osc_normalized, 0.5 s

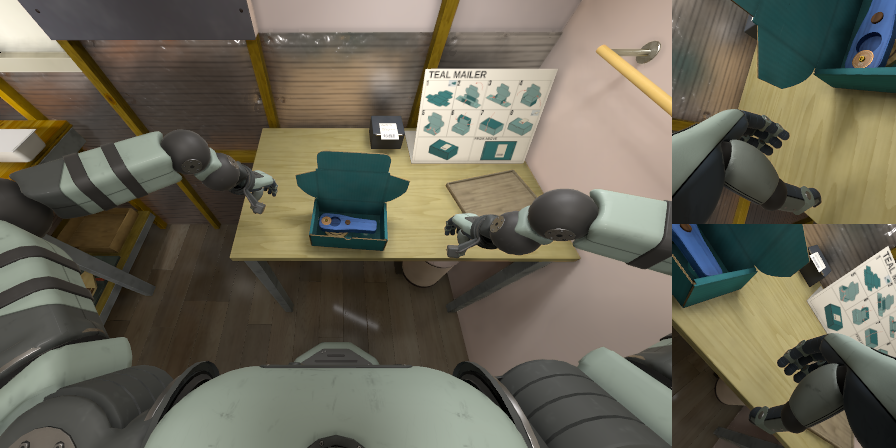R 398 -287 999, -10 -6 -99, 99 2 -10, 51, tips 13 7 104, 17 71 105, 4 71 105, -10 71 102. L 523 190 1001, -4 17 -99, -89 45 11, 60, tips 12 -3 104, 18 -76 105, 4 -76 105, -10 -76 102. Base. Head 0 58. Camera 128 -4 1521, 53 0 -85, 0 -100 0

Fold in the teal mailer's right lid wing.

[0.004, 0.012, 0.002, -0.003, 0.002, 0.000, -0.25, 0.000, 0.000, 0.000, 0.000, 0.000, 0.000, 0.000, 0.000, 0.000, 0.000, 0.000, 0.000, 0.005, 0.011, -0.005, -0.003, 0.002, 0.000, -0.49, 0.000, 0.000, 0.000, 0.000, 0.000, 0.000, 0.000, 0.000, 0.000, 0.000, 0.000, 0.000, -0.220, 0.184, -0.141, 0.000, 0.000]
